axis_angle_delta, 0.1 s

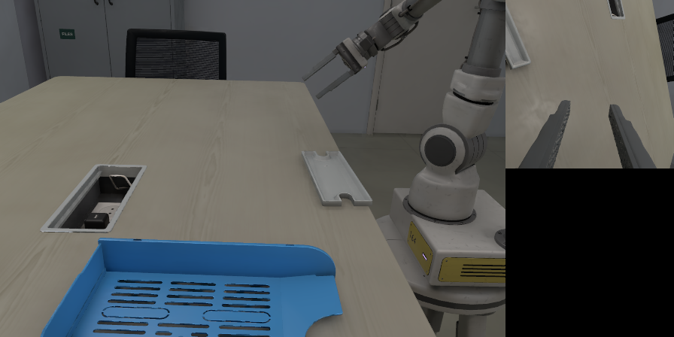R 277 -264 160, 77 6 -64, 61 -37 70, 47. Camera 441 834 401, -1 -92 -40, -100 0 3

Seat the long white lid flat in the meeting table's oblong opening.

position: -0.4 1.2 -0.6; rotation: -0.57 0.15 0.81 10.5; gripper: 4.3
